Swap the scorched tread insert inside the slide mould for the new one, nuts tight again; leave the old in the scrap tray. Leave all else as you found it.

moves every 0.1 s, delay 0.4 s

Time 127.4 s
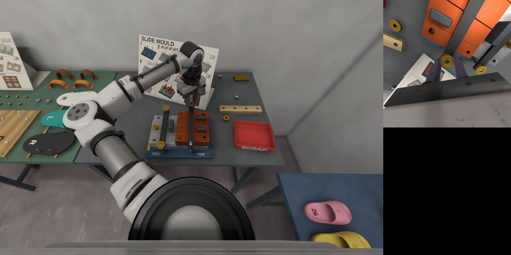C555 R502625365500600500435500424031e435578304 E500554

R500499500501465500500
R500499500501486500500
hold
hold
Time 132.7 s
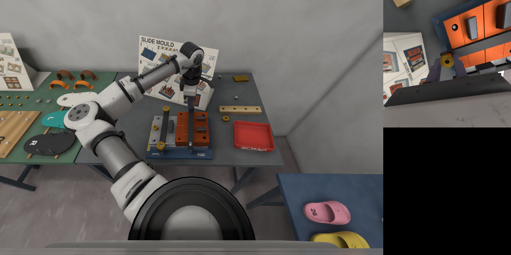C555 R502625364500600500506500400031e435578304 E500554

R500499500
R500491499
R501483499500501500500
R504479499500506500500
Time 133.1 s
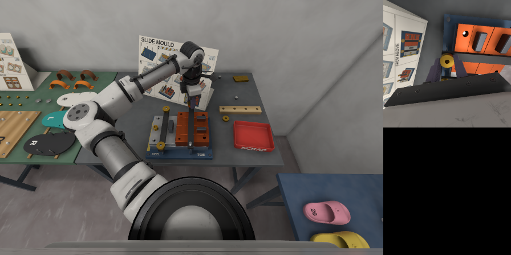C555 R502625364500600500528500404031e435578304 E500554

R510482498500514500500
R519493495500528500500
R528506491499541500500
R535513489499551501500
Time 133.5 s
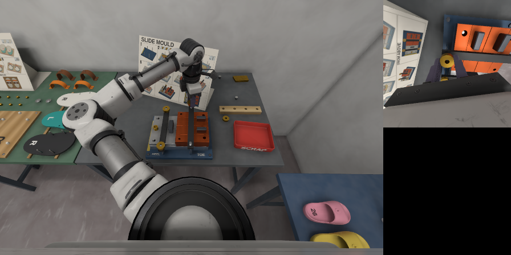C555 R502621364500600500526500404031e435576305 E500554

R539515489500557501500
R540515488500559500500e516486515
R541515488499559500500e517483515
R540514488499559500500
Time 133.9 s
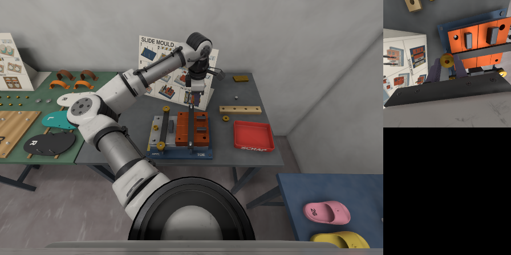C555 R511620361500600500481500402031e440578309 E500554

R540517488499558500500
R534526490500552500500e520512513
R528536492500542500500e517514510
R518544495500527500500
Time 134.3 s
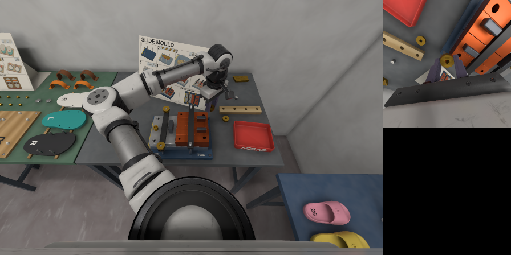C555 R528626356500600500414500449031e448575316 E500554

R509545497500513500500e506531500
R502538499500505499500
R500527500
R500517501
